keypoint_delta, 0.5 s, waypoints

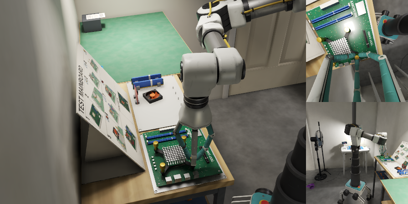R 80 625 557, 0 100 0, 80 0 -60, 11, tips 0 -12 199, 10 6 199, -10 6 199. Camera 681, -3 60 80, 100 6 0

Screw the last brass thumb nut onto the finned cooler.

R500501500530500502470500500t500511496i486491494m514492494
